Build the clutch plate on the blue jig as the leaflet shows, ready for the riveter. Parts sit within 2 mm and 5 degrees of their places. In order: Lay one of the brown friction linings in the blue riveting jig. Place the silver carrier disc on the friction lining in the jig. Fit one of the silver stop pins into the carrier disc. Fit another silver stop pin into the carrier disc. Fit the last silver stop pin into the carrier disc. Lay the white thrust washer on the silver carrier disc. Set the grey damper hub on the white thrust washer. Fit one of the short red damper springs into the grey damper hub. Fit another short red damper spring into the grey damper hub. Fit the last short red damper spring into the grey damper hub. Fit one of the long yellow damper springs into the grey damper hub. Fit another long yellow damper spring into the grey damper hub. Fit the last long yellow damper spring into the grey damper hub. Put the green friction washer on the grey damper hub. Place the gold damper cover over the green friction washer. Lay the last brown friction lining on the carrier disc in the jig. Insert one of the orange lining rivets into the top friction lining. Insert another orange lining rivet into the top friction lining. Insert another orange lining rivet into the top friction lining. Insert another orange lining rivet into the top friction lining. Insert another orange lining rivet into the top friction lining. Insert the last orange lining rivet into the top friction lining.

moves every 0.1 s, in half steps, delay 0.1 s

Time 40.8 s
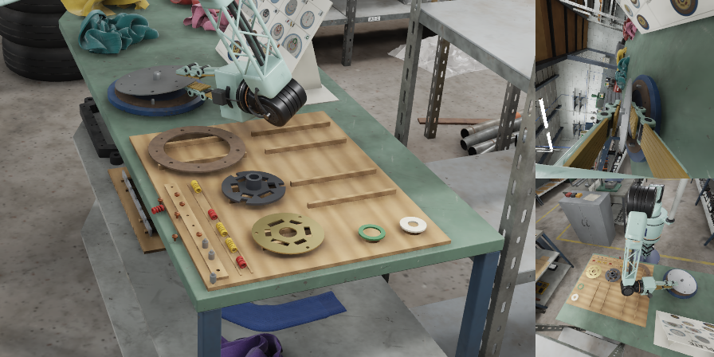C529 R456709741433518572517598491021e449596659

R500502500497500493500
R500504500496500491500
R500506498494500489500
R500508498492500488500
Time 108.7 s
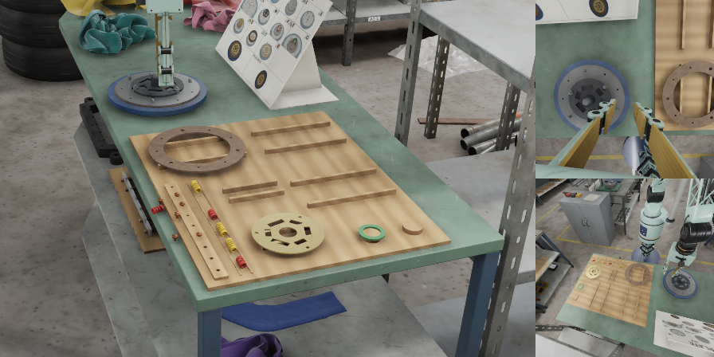C529 R445698722500600501521501402045e386521676

R532504390496496499500
R532504392496496499500
R534504392496496499500
R534504391496496499500
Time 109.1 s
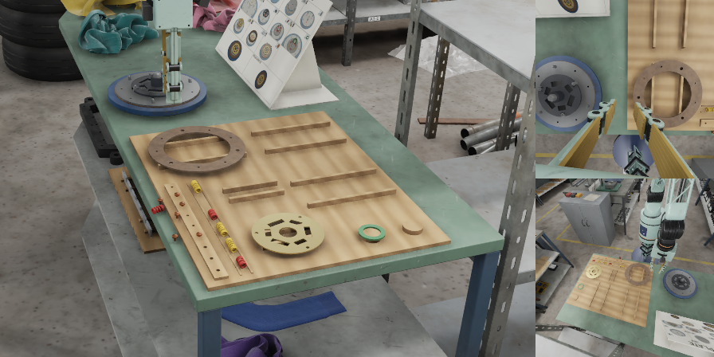C529 R452699699500600502524502403045e391519663

R534504391496496499500
R534504392496496499500
R534502392496496499500
R534502392496496499500
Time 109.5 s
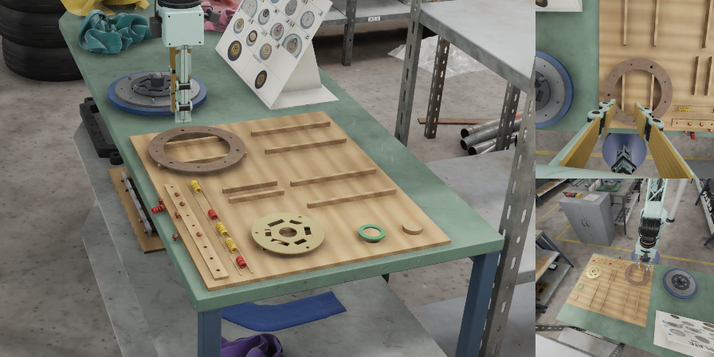C529 R459699677500600502527502404045e396518650

R534504391496496499500
R534506391496496499500
R534504391496496499500
R534504391496496499500
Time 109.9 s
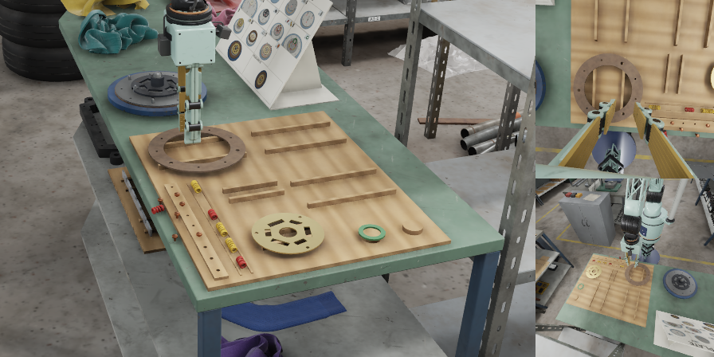C529 R465700654500600502530502405045e401518637

R532504390496496499500
R534504391496496499500
R536502391496496499500
R535504393496496499500
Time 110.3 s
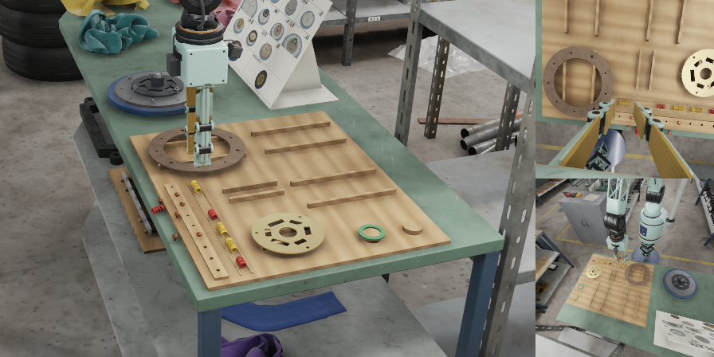C529 R472701632499600502533502405045e405520623

R529506404496496499500
R527510418496496497500
R518522442
R511536465
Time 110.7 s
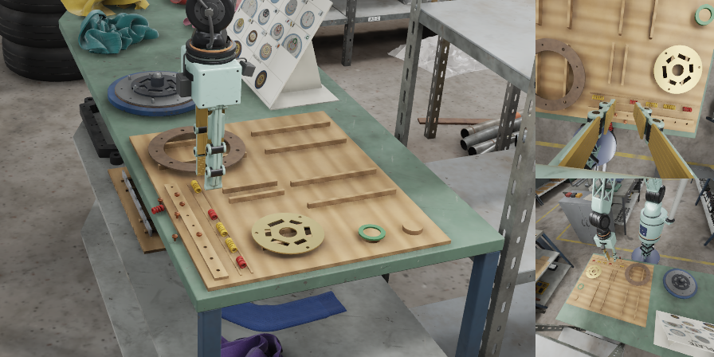C529 R478702612499600502536502407045e409522611

R507540485
R503536495
R502520500
hold
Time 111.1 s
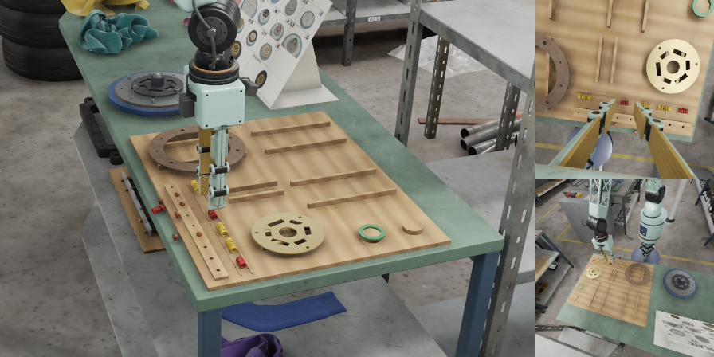C529 R480709607500600501536501407045e414527608

hold
R498500500
hold
hold
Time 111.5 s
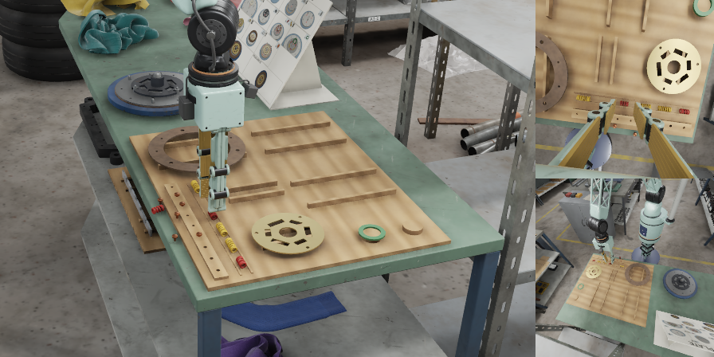C529 R480710607500600500536500407045e414527609

R500508500500498500487
R502516502
R502526502
R500528502
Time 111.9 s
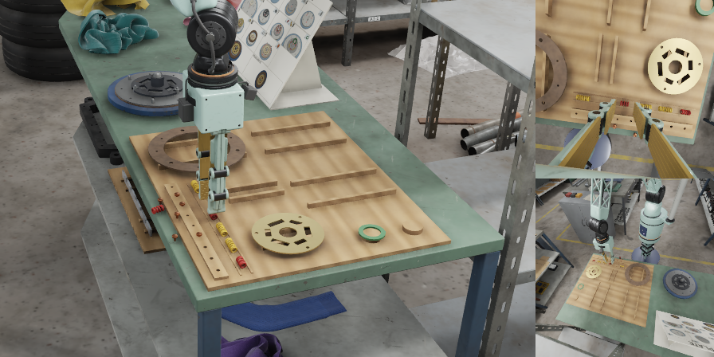C529 R479712607500600500537500407038e415528609

R500524502
R500516502
R500508500
hold
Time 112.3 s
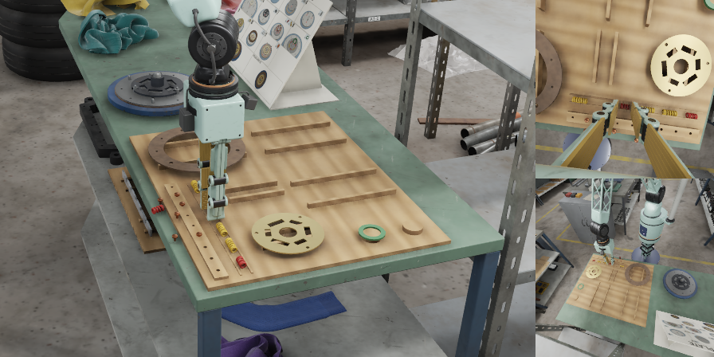C529 R480716608500600500537500407032e418531609

R500500500
hold
R500500500500500500468
hold
hold
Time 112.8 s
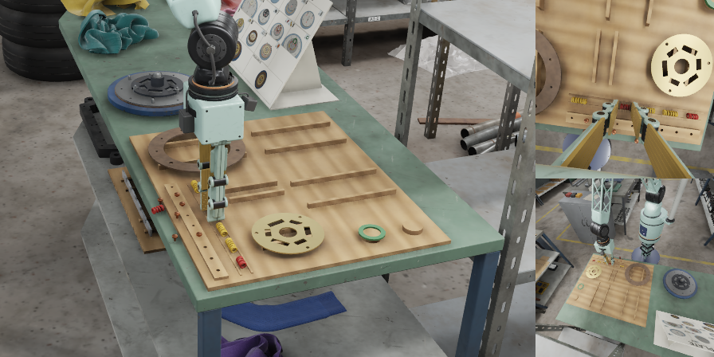C529 R480717608500600500537500407032e418531609

hold
hold
hold
hold
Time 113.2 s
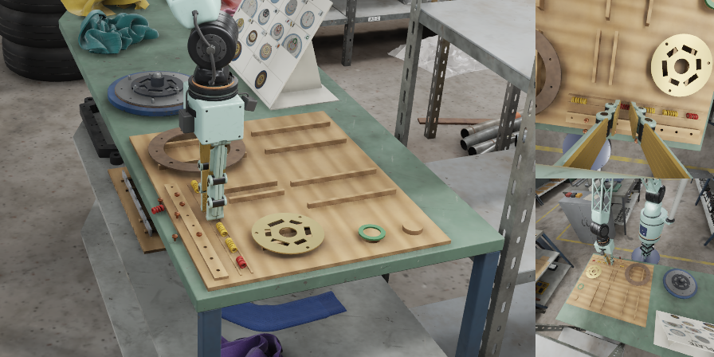C529 R480717608500600500537500407022e418531609

hold
R500486500
R500470502
R496448511
R491438523
R483442544500498502500
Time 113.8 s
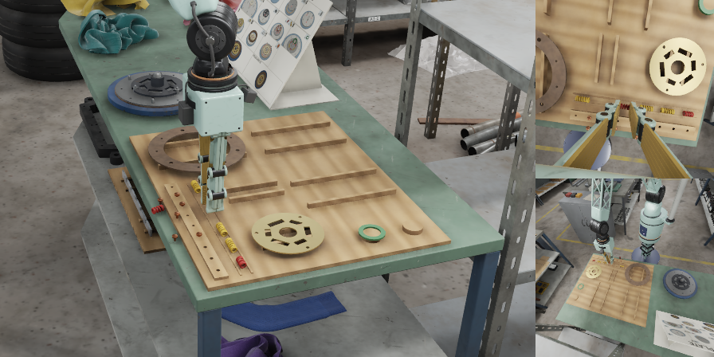C529 R479711608501600501537500407022e414528609

R477458563
R469478584500498502500
R464490597500498502500
R461496604502496502500
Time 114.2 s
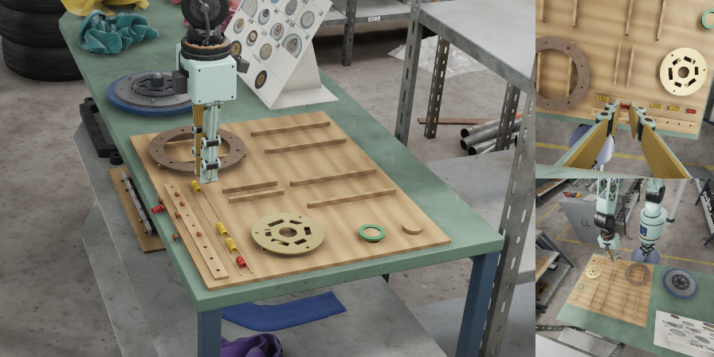C529 R475702620501600500537499407022e407520617

R461498604
R461494604504496501500
R461496606
R461496606504496503500
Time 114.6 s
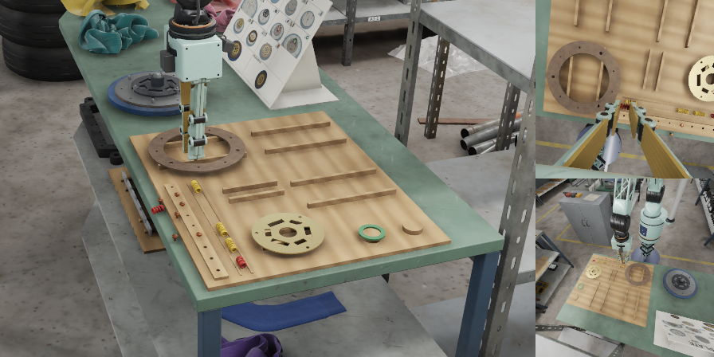C529 R467701642501600499540498408022e402518631

R461498606
R461498606504496503500
R461496606
R461496604504498501500
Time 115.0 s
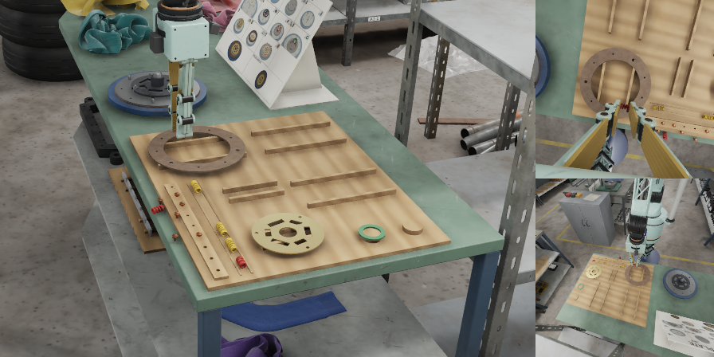C529 R459700664500600498542498409022e397517644

R461496604504498501500
R461498606504496503500
R461496606504496503500
R461496606
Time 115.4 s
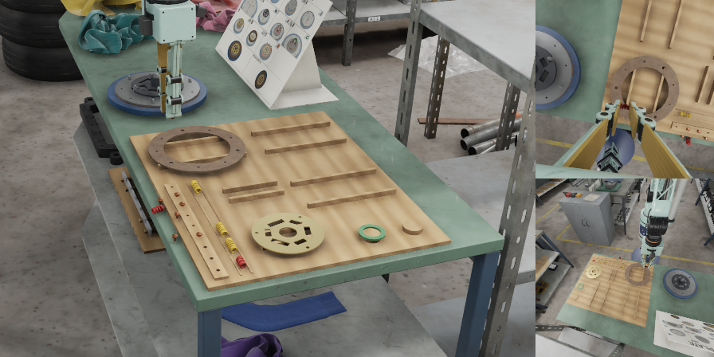C529 R451699685501600498544498410022e391517657

R461496606504496501500
R461498606
R461498606504496501500
R461496606
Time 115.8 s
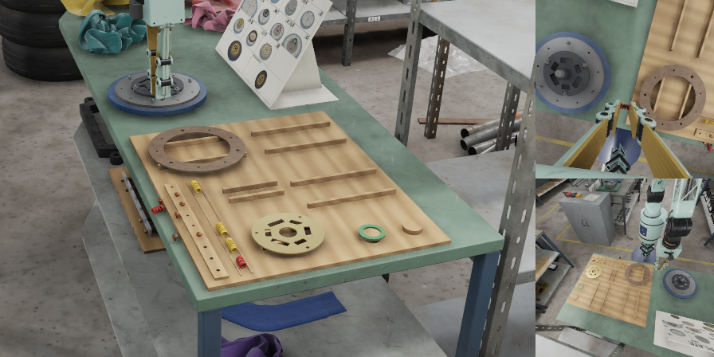C529 R443699707501600498546498411022e386518670

R461496606504496503500
R463498607
R463498603504496503500
R468502591
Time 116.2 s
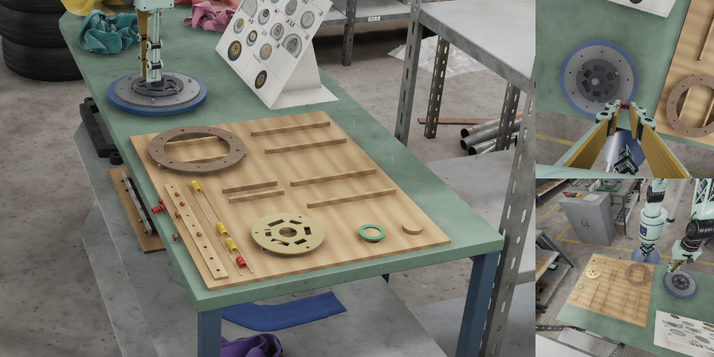C529 R435698729500600498548498412022e380520682

R473510574
R482526551
R489542533
R495544515504498501500
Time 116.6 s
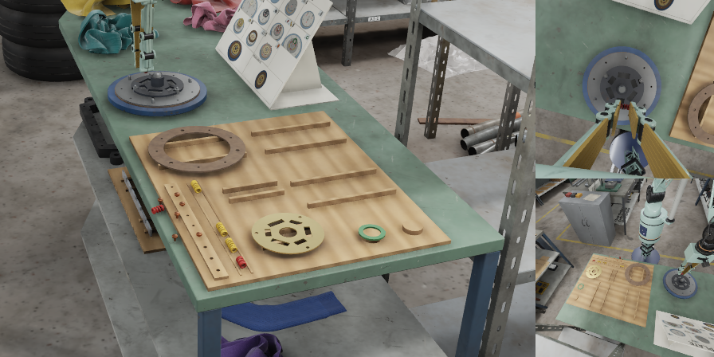C529 R429700744500600498549498413022e377524691

R499536504
R500520498
hold
hold
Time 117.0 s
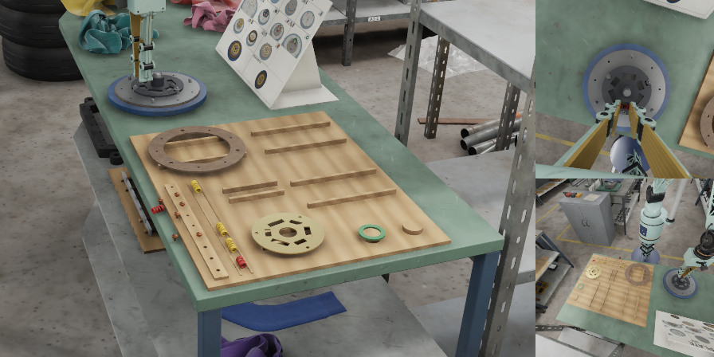C529 R428707746500600500549500413022e379528695

hold
hold
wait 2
R500508500500502500500
R498516500
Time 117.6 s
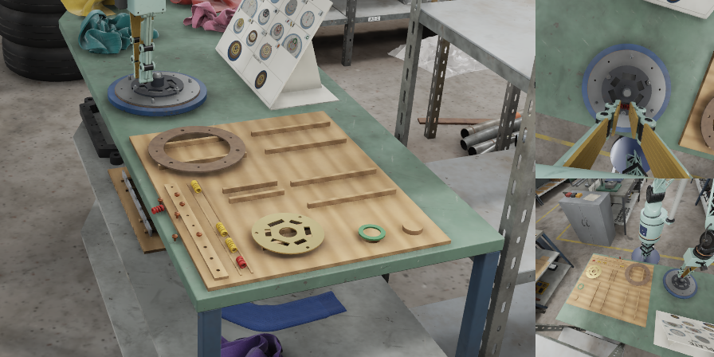C529 R428707746500600500549500413022e380529695

R498522502
R498518502500502498500
R498514500
R498510498
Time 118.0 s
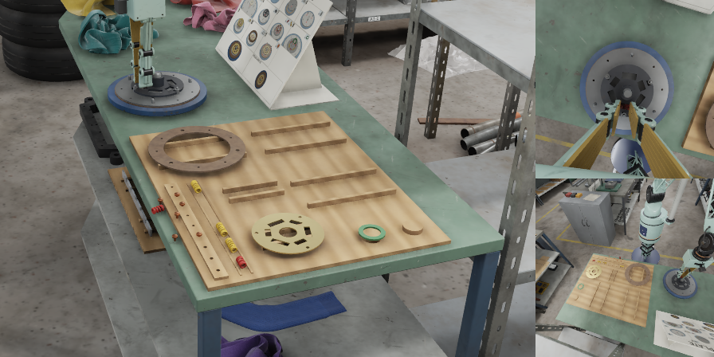C529 R428711746500600500548500412022e381530696

R500506498
hold
hold
hold
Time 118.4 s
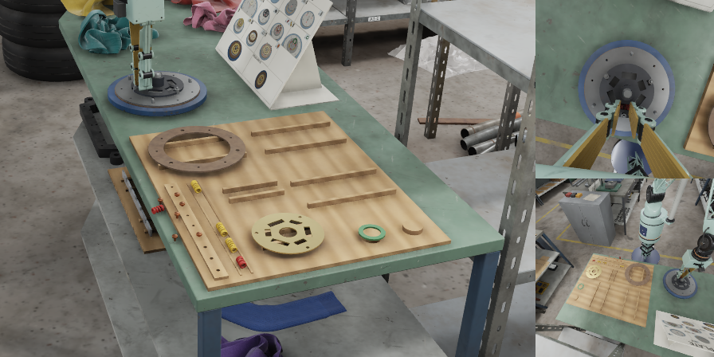C529 R428712746500600500548500412022e381531697

R500500500500500500510
R500500500500500500506
hold
hold
hold
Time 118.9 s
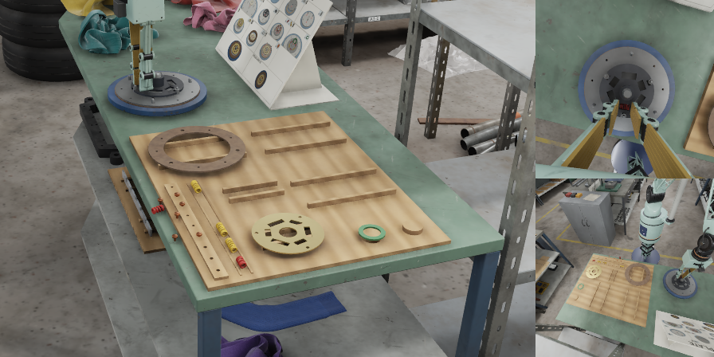C529 R428712746500600500548500412031e381531697

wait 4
R500498500500500500504
R500486500
R500470498
R504448489
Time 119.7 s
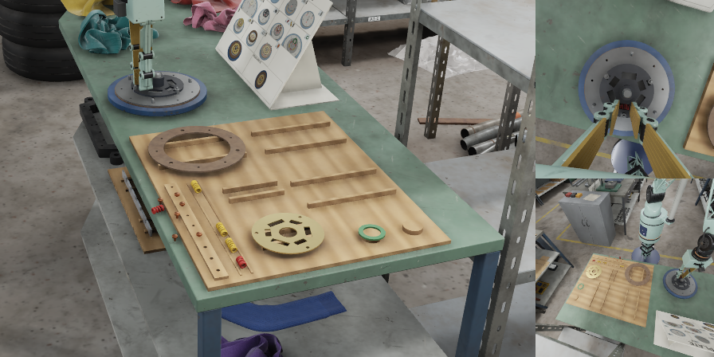C529 R428711746500600500548500412029e381530696

R509436475
R517444454
R525462436500502502500
R534484413
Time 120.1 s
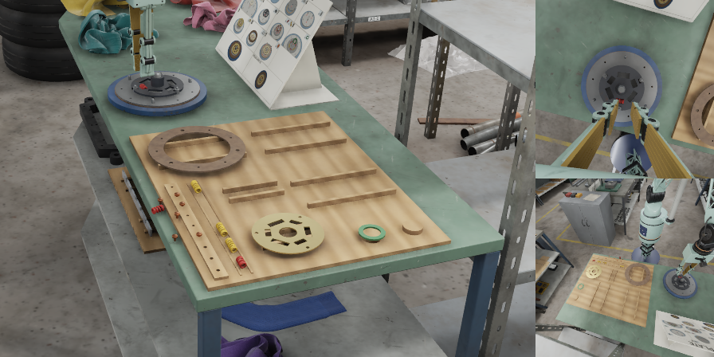C529 R430700741501600500548500412032e377523689

R538494400500502502500
R539502394
R542502392498502500500
R542502390496504499500
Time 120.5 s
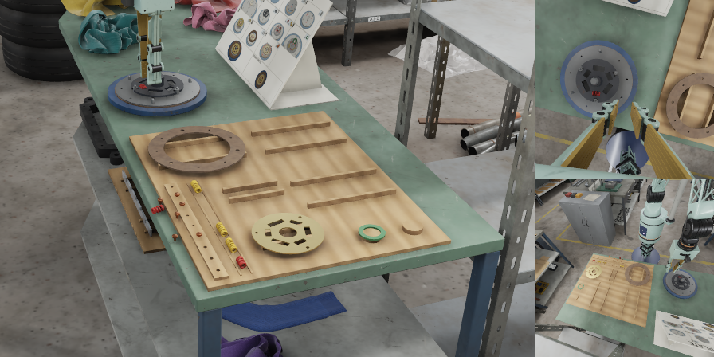C529 R437698722500600501547501412032e382519676

R542502390
R542504392496502499500
R542504392496502499500
R542504392496504499500
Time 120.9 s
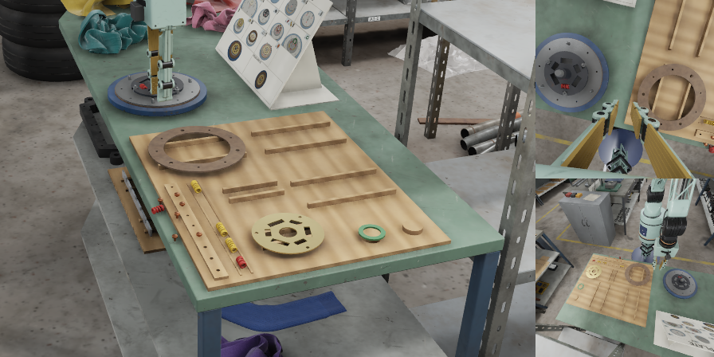C529 R446698699500600501545501411032e388517664

R542502392
R542502390
R542504392496502499500
R542504392496504499500
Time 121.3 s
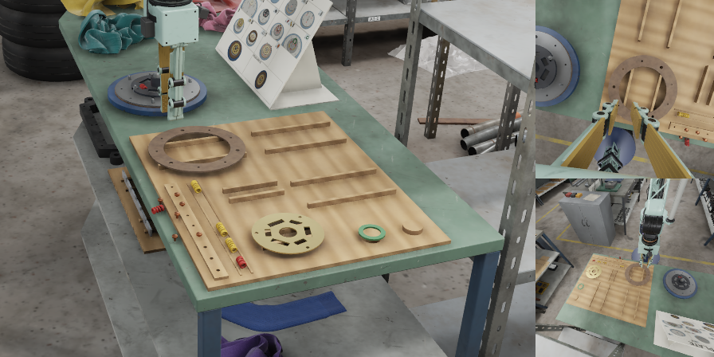C529 R454699677499600502544502410032e394516650

R540504392
R540502390496502497500
R542504390496502497500
R542504390496504499500
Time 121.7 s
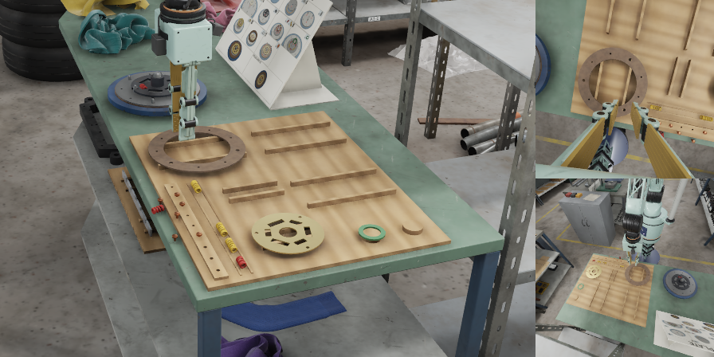C529 R462699655500600502542502409032e399517637

R542504392
R544504390
R542504392496502497500
R544504390
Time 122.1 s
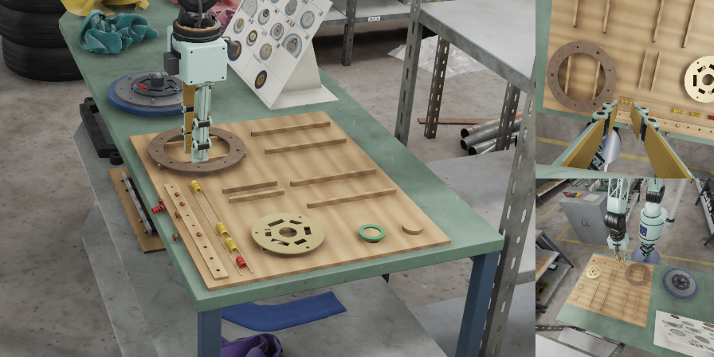C529 R471700632499600502541502409032e404519623

R542502392496502499500
R542502392496502499500
R542504390494504499500
R542504390
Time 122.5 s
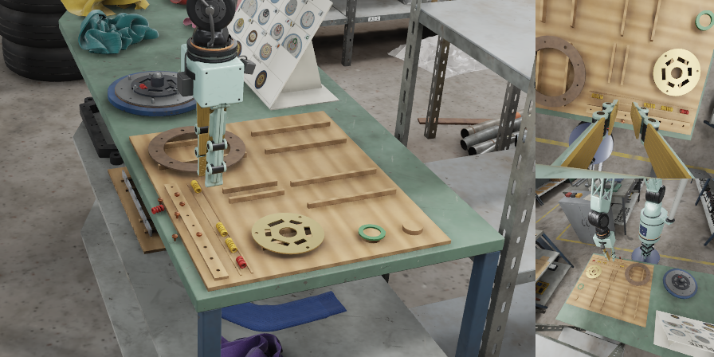C529 R479700610499600502539502408032e408522609

R544504392496502497500
R544504392496502497500
R544504392496504497500
R539504404
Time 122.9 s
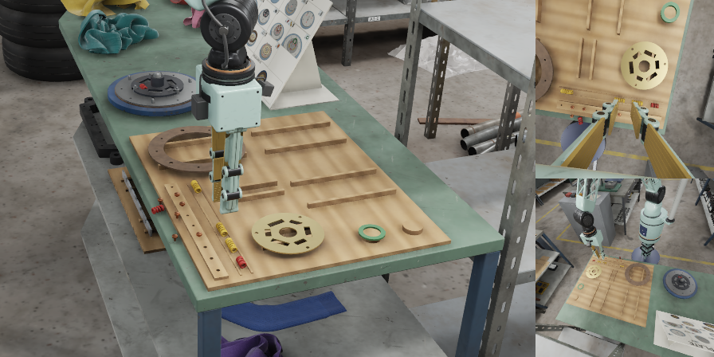C529 R487701587499600502538502407032e412526596

R533510417
R524522442
R513536464
R507542485
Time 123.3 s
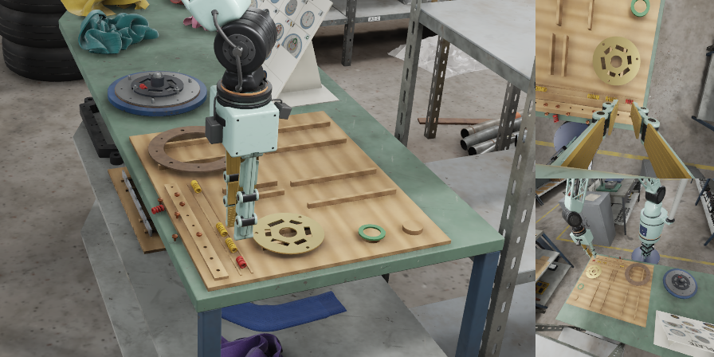C529 R494703570499600502537502407032e416532586

R503536496
R500520502
R500508500
hold
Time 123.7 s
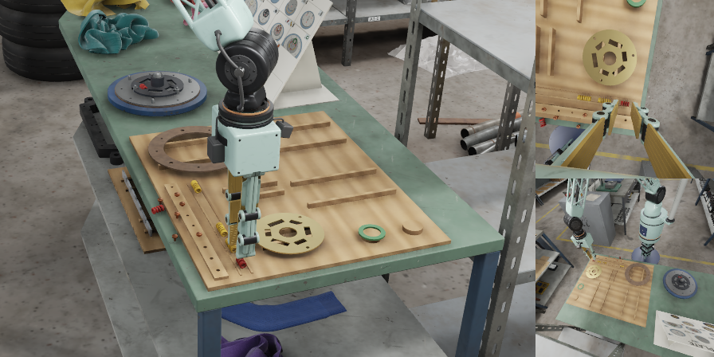C529 R495710568500600501537501407032e420536585

hold
hold
R502506500
R502514500
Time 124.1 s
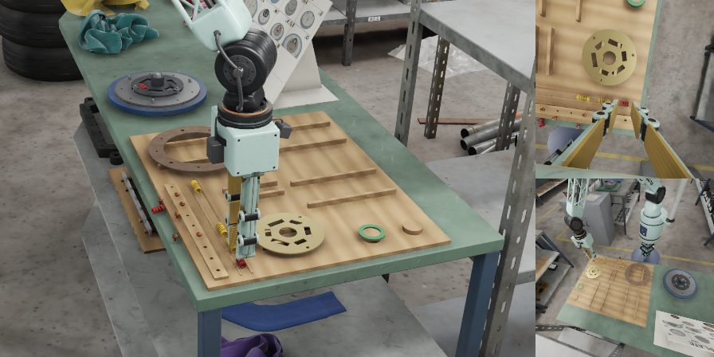C529 R495710568500600500536500407032e420536585

R502526500
R500528502
R500524502
R500516500500502500500
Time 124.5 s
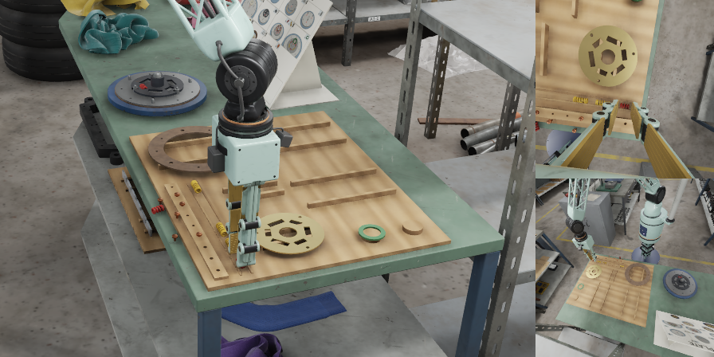C529 R495716569500600500536500407032e422539585

R500508500
R500504500500500500500
hold
hold
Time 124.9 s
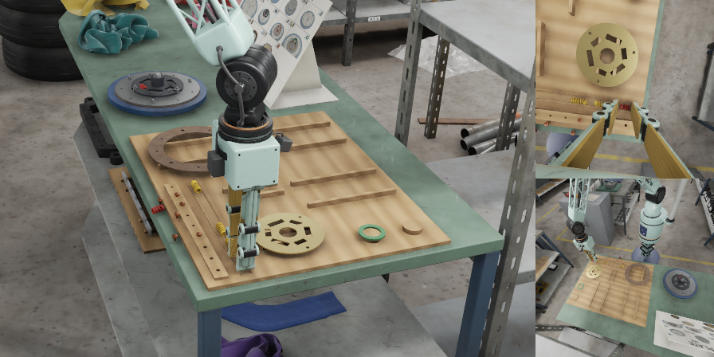C529 R495717569500600500536500407032e423540584

R500500500500500500468
hold
hold
hold
hold
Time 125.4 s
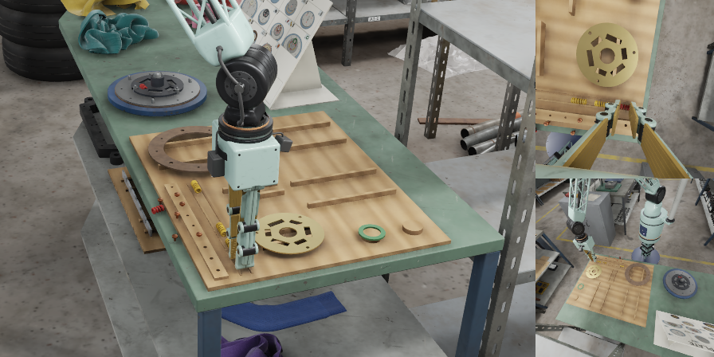C529 R495717569500600500536500407022e423540584

hold
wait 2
R500486500
R500468502
R496446509500502500500
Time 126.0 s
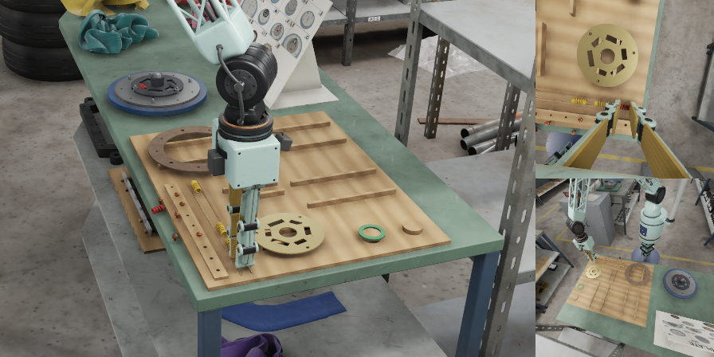C529 R495714569500600500536500407022e421538585

R493438523500504500500
R487444544500506502500
R481460566500508502500
R475480587500512502500
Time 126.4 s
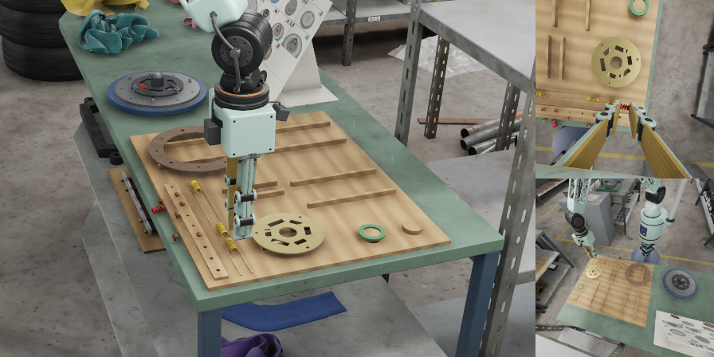C529 R493704575501600500533499406022e416532589

R470490600502514502500
R470496608502516502500
R470498608504516503500
R468496610504516501500
